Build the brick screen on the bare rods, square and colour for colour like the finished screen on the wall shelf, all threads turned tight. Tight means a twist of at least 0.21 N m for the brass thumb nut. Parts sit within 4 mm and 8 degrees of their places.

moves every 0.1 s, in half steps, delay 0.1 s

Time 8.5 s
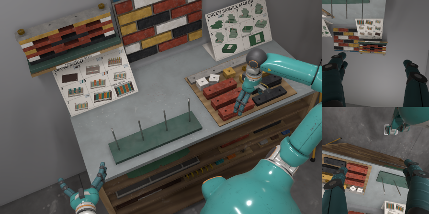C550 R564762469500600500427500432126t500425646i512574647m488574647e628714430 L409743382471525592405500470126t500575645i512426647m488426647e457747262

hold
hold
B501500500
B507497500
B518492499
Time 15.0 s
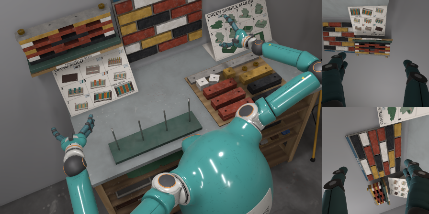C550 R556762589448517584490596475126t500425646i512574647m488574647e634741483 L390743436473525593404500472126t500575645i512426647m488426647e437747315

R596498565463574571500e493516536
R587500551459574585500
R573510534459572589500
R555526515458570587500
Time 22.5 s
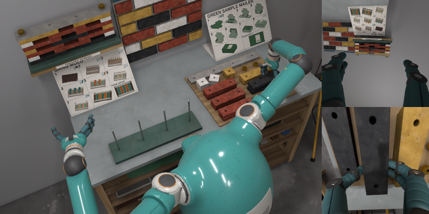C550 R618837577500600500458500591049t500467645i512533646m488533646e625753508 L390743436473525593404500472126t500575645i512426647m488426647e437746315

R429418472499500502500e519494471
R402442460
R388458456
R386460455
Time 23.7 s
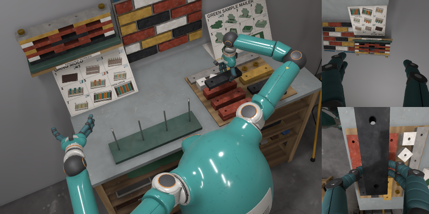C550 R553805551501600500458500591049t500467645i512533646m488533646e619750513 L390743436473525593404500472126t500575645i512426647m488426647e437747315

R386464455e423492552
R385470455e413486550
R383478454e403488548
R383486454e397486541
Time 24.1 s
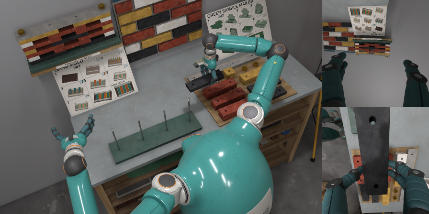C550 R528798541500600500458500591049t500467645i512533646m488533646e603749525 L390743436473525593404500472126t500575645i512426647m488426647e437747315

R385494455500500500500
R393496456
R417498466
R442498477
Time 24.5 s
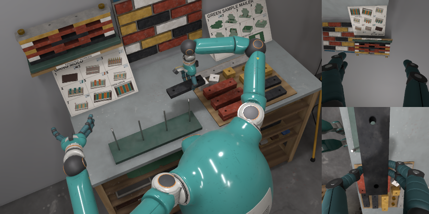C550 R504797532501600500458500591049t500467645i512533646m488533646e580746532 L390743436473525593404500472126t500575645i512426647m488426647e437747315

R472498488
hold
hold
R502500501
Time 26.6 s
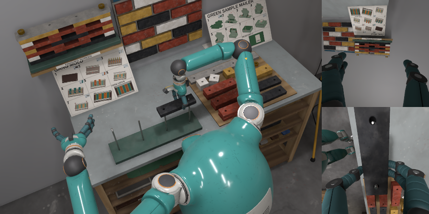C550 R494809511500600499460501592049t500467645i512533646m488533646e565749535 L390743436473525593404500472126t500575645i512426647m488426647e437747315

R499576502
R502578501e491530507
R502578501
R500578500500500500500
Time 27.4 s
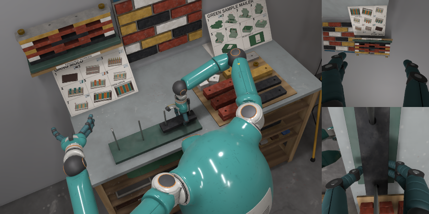C550 R494842511500600499460501592049t500467645i512533646m488533646e561764538 L390743436473525593404500472126t500575645i512426647m488426647e437747315

R501522503
hold
R500502500
hold
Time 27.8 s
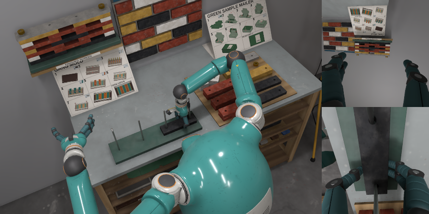C550 R494847511500600499460501592049t500467645i512533646m488533646e560767538 L390743436473525593404500472126t500575645i512426647m488426647e437747315

hold
R500500500t500518495i500485497m500485497
Rt500501500i500499500m500499500
Rt500499500i500501500m500501500
R500496500t500498500i500503500m500503500
R500472500t500497500i500504500m500504500
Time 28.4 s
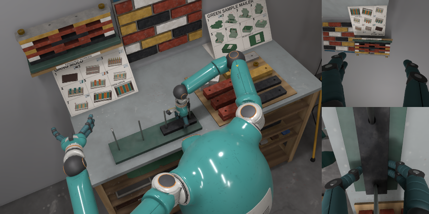C550 R494847511500600499460501592053t500464645i512534647m488534646e560767538 L390743436473525593404500472126t500575645i512426647m488426647e437747315

R500440500t500496500i500505500m500505500
R500404500t500495500e511444490
R499380497t500497500
R498368499
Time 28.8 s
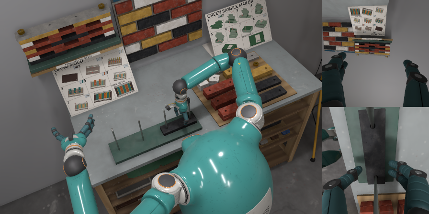C550 R494835511500600499460501592061t500460645i512539647m488539646e562760538 L390743436473525593404500472126t500575645i512426647m488426647e437747315

R503370499
R518372508
R542388518
R579432534
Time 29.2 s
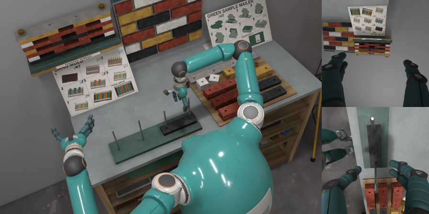C550 R495807512500600499460501592064t500459645i512540647m488540646e567748534 L390743436473525593404500472126t500575645i512426647m488426647e437746315

R608474549e621492478
R624496556
R624502556500498500500
R624510551
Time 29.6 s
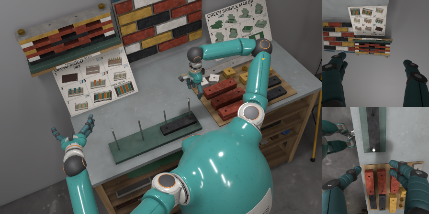C550 R516798522500600499460501592064t500459645i512540647m488540646e590746529 L390743436473525593404500472126t500575645i512426647m488426647e437747316

R625520549
R624530547
R621538542
R620546539
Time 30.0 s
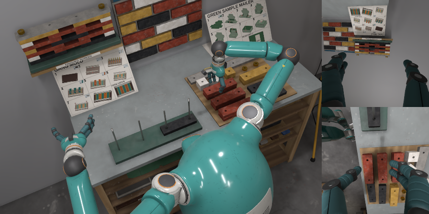C550 R543802532500600499459500591064t500459645i512540647m488540646e616749516 L390743436473525593404500472126t500575645i512426647m488426647e437747315

R621550537501498498500
R620552534e553504427
R619552536e544506434
R619552536e534504443
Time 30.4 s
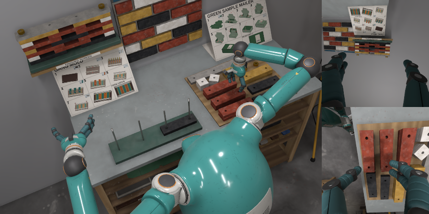C550 R569812540500600499459501591064t500459645i512540647m488540646e631750499 L390743436473525593404500472126t500575645i512426647m488426647e437747315

R619552536e523500451
R619550536e517500461
R620552534e511502474
R618550536e508504486
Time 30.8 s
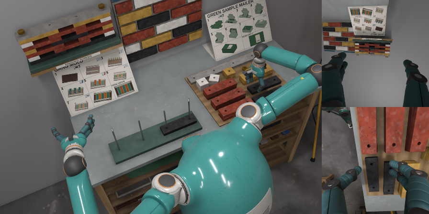C550 R594823548500600499459501591064t500459645i512540647m488540646e636750488 L390743436473525593404500472126t500575645i512426647m488426647e437747315

R612548533501498498500
R587538527
R560526517
R531512509
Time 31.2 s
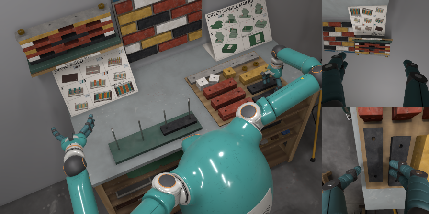C550 R617833554500600499458501591064t500459645i512540647m488540646e637751487 L391743436473525593404500472126t500575645i512426647m488426647e437747315

hold
hold
R497500501
hold
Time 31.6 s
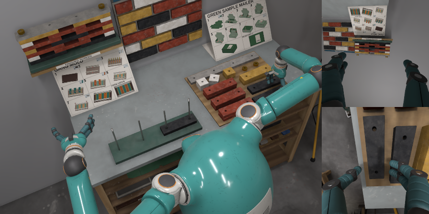C550 R621834556500600499458501591064t500459645i512540647m488540646e637751487 L390743436473525593404500472126t500575645i512426647m488426647e437747315

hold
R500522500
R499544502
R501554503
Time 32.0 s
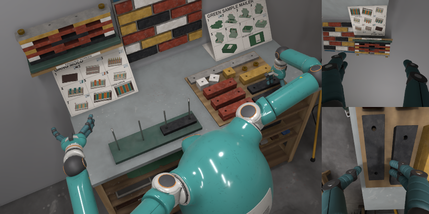C550 R621837556500600499458501591064t500459645i512540647m488540646e637751488 L390743436473525593404500472126t500575645i512426647m488426647e437747315

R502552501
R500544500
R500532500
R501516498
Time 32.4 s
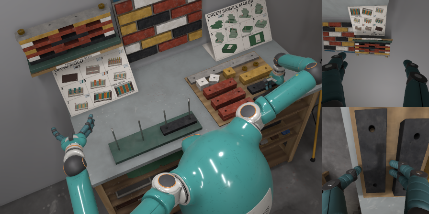C550 R621848556500600499458501591064t500459645i512540647m488540646e635752493 L390743436473525593404500472126t500575645i512426647m488426647e437747315

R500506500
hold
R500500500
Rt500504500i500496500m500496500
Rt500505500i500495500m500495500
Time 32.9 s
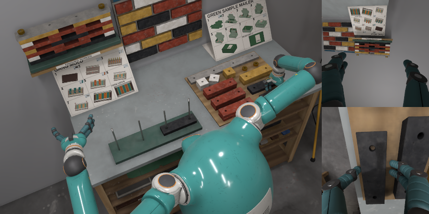C550 R621849556500600499458501591064t500459645i512540647m488540646e634752494 L390743436473525593404500472126t500575645i512426647m488426647e437747315

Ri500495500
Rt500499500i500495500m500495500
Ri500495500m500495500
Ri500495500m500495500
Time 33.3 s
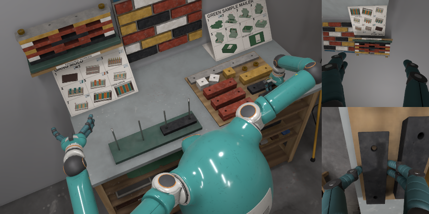C550 R621849556500600499458501591056t500461645i512534647m488534646e634752494 L390743436473525593404500472126t500575645i512426647m488426647e437747315

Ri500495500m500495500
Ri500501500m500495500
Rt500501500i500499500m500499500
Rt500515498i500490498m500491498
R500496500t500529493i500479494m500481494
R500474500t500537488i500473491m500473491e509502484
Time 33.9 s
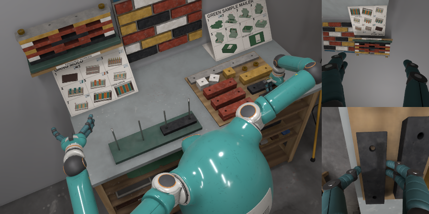C550 R621849556500600499458501591053t500461645i512531647m488530647e634752494 L390743436473525593404500472126t500575645i512426647m488426647e437747315

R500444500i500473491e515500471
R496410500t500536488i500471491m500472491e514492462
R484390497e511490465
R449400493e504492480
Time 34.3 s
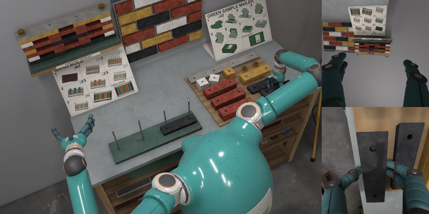C550 R621838556500600499458501591049t500463645i512530646m488529646e637752489 L391743436473525593404500472126t500575645i512426647m488426647e437746315

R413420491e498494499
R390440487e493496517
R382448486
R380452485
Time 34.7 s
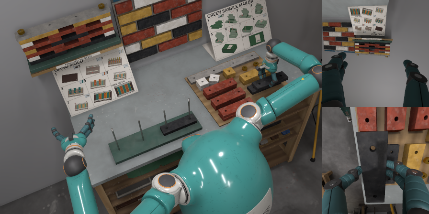C550 R605820554501600499458501591049t500463645i512530646m488529646e637751488 L390743436473525593404500472126t500575645i512426647m488426647e437747315

R380454485
R380452485
R381452483
R381452483
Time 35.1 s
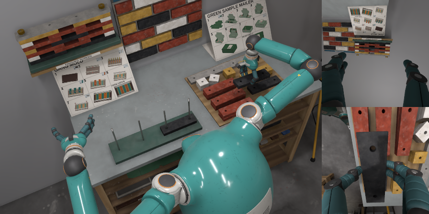C550 R579810551501600499458501591049t500463645i512530646m488529646e631750498 L390743436473525593404500472126t500575645i512426647m488426647e437746315

R380452485500502500500
R380456481
R380462476
R379472472
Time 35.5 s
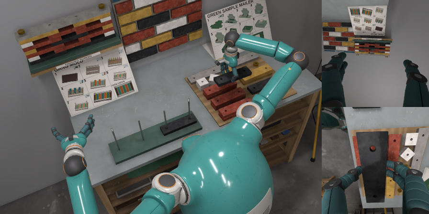C550 R553801547501600499458501591049t500463645i512530646m488529646e619749513 L390743436473525593404500472126t500575645i512426647m488426647e437746315

R378478465e409490559 Le499500502
R379486458
R380492455
R382498451
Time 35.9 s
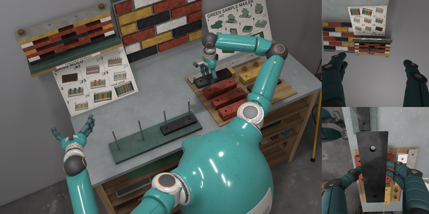C550 R527796540501600499458501591049t500463645i512530646m488529646e599748526 L390743436473525593404500472126t500575645i512426647m488426647e437746315

R382498451
R382500451e385488520
R382500451
R382498451
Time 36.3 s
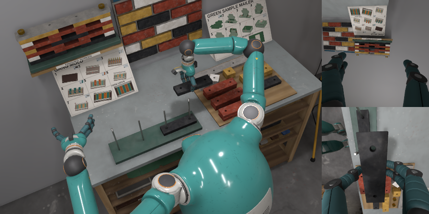C550 R502796529501600499459501591049t500463645i512530646m488529646e575747533 L390743436473525593404500472126t500575645i512426647m488426647e437746315

R382498451
R381500453502500501500
R379500452e378494469
R382500451e381494457
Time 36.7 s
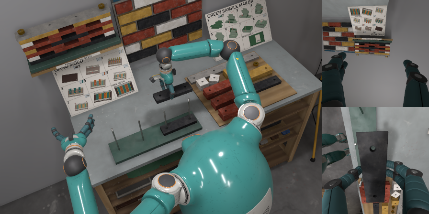C550 R476796519501600499459501591049t500463645i512530646m488529646e548746532 L390743436473525593404500472126t500575645i512426647m488426647e437747315

R382496451e385498448
R385498453e389502439
R393500456e396506433
R415498465502502501500e420506439
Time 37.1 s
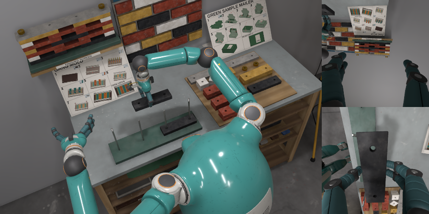C550 R451797508502600499459502591049t500463645i512530646m488529646e523746521 L390743436473525593404500472126t500575645i512426647m488426647e437746315

R442498477e446506453
R472498490e475502476
Re494498493
hold
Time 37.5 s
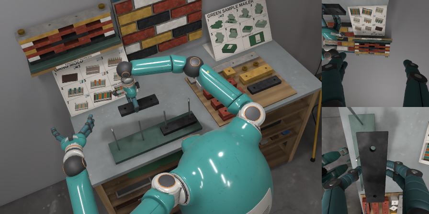C550 R437797503501600499460501591049t500463645i512530646m488529646e510747510 L390743436473525593404500472126t500575645i512426647m488426647e437747315

hold
hold
hold
R490498518
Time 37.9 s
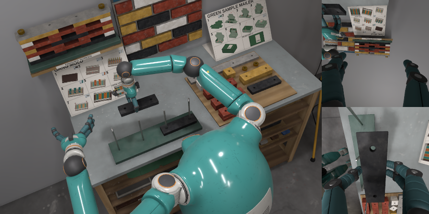C550 R437797503501600499459501591049t500463645i512530646m488529646e510747511 L390743436473525593404500472126t500575645i512426647m488426647e437747315

R481500540
R470510559
R465524570
R471552557
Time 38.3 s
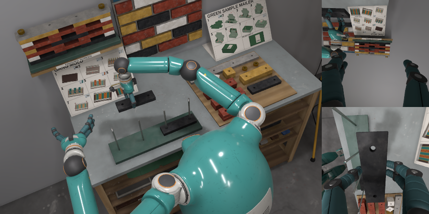C550 R432799512501600499460502591049t500463645i512530646m488529646e506749508 L390743436473525593404500472126t500575645i512426647m488426647e437747315

R482578536
R490594518
R497598507e505544518
R500600500e507542518
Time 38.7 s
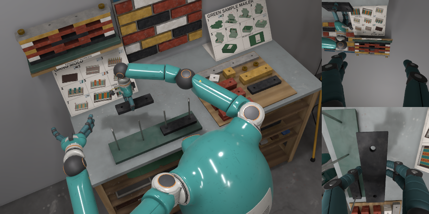C550 R429816519501600499460502591049t500463645i512530646m488529646e501760505 L390743436473525593404500472126t500575645i512426647m488426647e437747315

R500598500e505546513
R500598500e501552507
R500594500e499552502
R500582500e497546497
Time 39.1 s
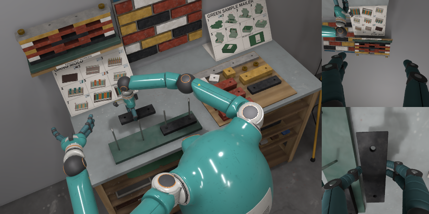C550 R429838519501600499460502592049t500463645i512530646m488529646e502770508 L390743436473525593404500472126t500575645i512426647m488426647e437747315

R500564500e497536492
R502544501e499526493
R500532500e498518495
R501520498e498512495
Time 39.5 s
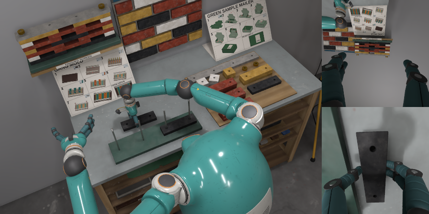C550 R429851519501600499460502592049t500463645i512530646m488529646e501778507 L390743436473525593404500472126t500575645i512426647m488426647e437747315

R498510499e499506497
R498500499e499500497
R501502498500498500500e501502498
Re502498501
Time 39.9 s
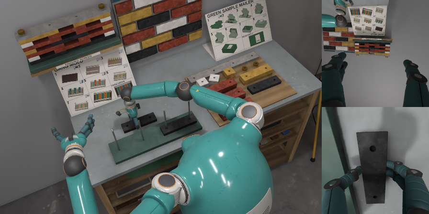C550 R429853519501600499460502592049t500463645i512530646m488529646e500780506 L390743436473525593404500472126t500575645i512426647m488426647e437747315

R500498500500500500500
R500504500t500528492i500478494m500478493
Rt500510499i500492499m500492499
R500498500t500499500i500501500m500501500
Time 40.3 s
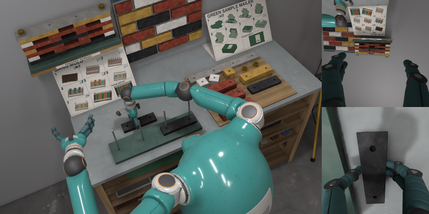C550 R429854519501600499460502591050t500463645i512530647m488529646e500780506 L390743436473525593404500472126t500575645i512426647m488426647e437747315

Rt500498500i500502500m500502500
R504498502t500497500i500503500m500503500
R513500506t500496500i500503500m500504500
R526502509t500496500i500507500m500507500
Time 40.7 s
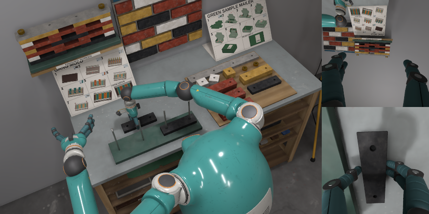C550 R429853519501600499459501591056t500460645i512533647m488533647e501780506 L390743436473525593404500472126t500575645i512426647m488426647e437747315

R535504511500502500500t500499500i500506500
R535504511t500502501
R532504512
R528504510498502499500t500502500
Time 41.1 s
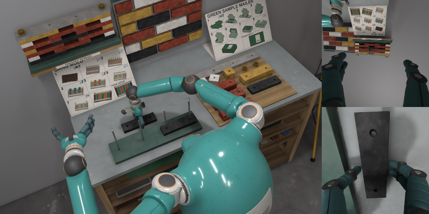C550 R436854521501600499460501592063t500458645i512539647m488539647e508779514 L390743436473525593404500472126t500575645i512426647m488426647e437747315

R519502506
hold
hold
hold
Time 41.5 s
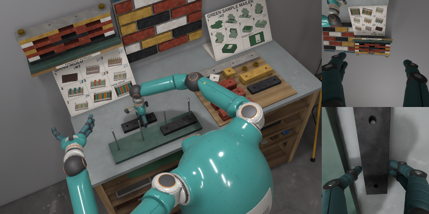C550 R439854522501600499461502592062t500460645i512539647m488539647e512778518 L390743436473525593404500472126t500575645i512426647m488426647e437747315

Rt500505500i500495500m500495500
hold
Rt500505500i500495500m500495500
Rt500505500i500495500m500495500
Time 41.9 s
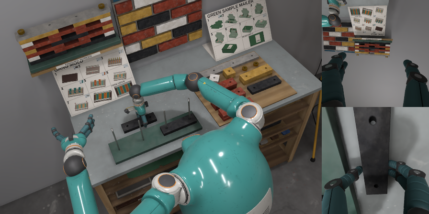C550 R439854522501600498461502592055t500464645i512536647m488536647e511778518 L390743436473525593404500472126t500575645i512426647m488426647e437747315

Rt500506499i500495499m500495499
Rt500519496i500485497m500485497
Rt500531489i500475493m500475493
R500494500t500535487i500472492m500472492
R500476500t500536486i500471491m500471491
R500450500e503464503
R498418499
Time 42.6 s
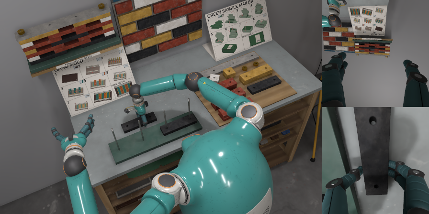C550 R439852522501600499461502592050t500467645i512533647m488533646e512778518 L390743436473525593404500472126t500575645i512426647m488426647e437747315

R498396499
R501384498
R501382498
R500378500e501436487
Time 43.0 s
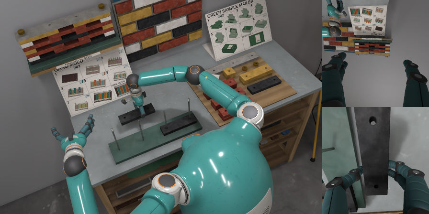C550 R439832522501600499461502592049t500467645i512533647m488533646e513766519 L390743436473525593404500472126t500575645i512426647m488426647e437747315

R499380497e499436482
R498384484e497440477
R496398468
R493432436500498500500
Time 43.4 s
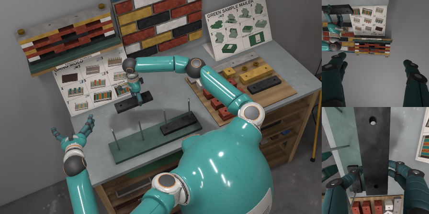C550 R439807521501600499461502592049t500467645i512533647m488533646e512753516 L390743436473525593404500472126t500575645i512426647m488426647e437747315

R492474414
R493496421500498500500
R494498443
R497500471
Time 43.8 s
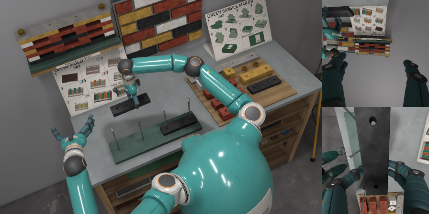C550 R437798506501600499459501591049t500467645i512533647m488533646e511748512 L390743436473525593404500472126t500575645i512426647m488426647e437747315

hold
hold
R493500475
R484500447
